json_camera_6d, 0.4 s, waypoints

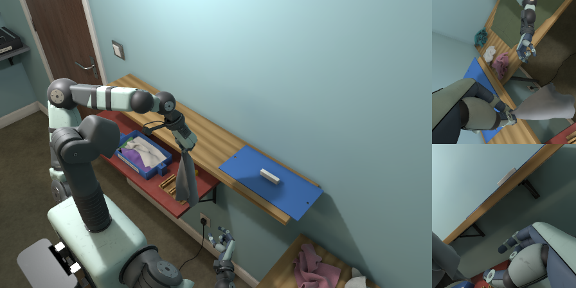R 0 315 1229, -61 -58 55, 80 -41 45, 19, tips 12 17 105, 13 60 105, 5 37 62, -9 34 56. L -109 21 1159, -15 44 89, -81 -57 15, 0, tips 10 -36 105, 14 -43 105, 5 -38 53, -8 -36 47. Base. Camera 2116, 1 -73 -69
{"right": {"position": [0.000, 0.315, 1.229], "rotation": [0.032, -0.706, -0.708, 0.796, -0.411, 0.445], "gripper": 0.019, "thumb": [0.012, 0.017, 0.105], "index": [0.013, 0.060, 0.105], "middle": [0.005, 0.037, 0.062], "ring": [-0.009, 0.034, 0.056]}, "left": {"position": [-0.109, 0.021, 1.159], "rotation": [-0.573, 0.693, -0.438, -0.807, -0.571, 0.151], "gripper": 0.000, "thumb": [0.010, -0.036, 0.105], "index": [0.014, -0.043, 0.105], "middle": [0.005, -0.038, 0.053], "ring": [-0.008, -0.036, 0.047]}, "base": [0.000, 0.000, 0.000]}

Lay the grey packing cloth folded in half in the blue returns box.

{"right": {"position": [-0.081, 0.241, 1.249], "rotation": [0.068, -0.660, -0.748, 0.852, -0.351, 0.387], "gripper": 0.016, "thumb": [0.012, 0.019, 0.105], "index": [0.013, 0.059, 0.105], "middle": [0.004, 0.037, 0.062], "ring": [-0.009, 0.033, 0.056]}, "left": {"position": [-0.109, 0.020, 1.159], "rotation": [-0.573, 0.693, -0.438, -0.807, -0.571, 0.151], "gripper": 0.000, "thumb": [0.014, -0.054, 0.098], "index": [0.018, -0.025, 0.097], "middle": [0.005, -0.038, 0.053], "ring": [-0.008, -0.036, 0.047]}, "base": [0.000, 0.000, 0.000]}
